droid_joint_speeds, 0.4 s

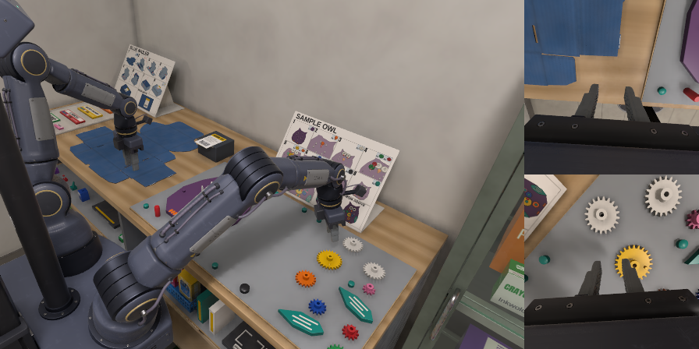R joints 7 44 -2 66 -29 58 41, 625 -353 83, 18 -15 -97, -62 -78 1, 30. L joints -17 11 -34 112 -16 55 -8, 375 332 112, 0 0 -100, 0 -100 0, 38. Torso joints 508. Base. Camera -141 -694 799, 65 53 -55, 67 -74 7

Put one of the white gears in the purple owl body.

[0.51, 0.22, 0.22, -0.68, 0.17, 0.26, -1.09, 0.73, 0.00, 0.00, 0.00, 0.00, 0.00, 0.00, 0.00, 0.65, 0.000, 0.000, 0.000, 0.000]
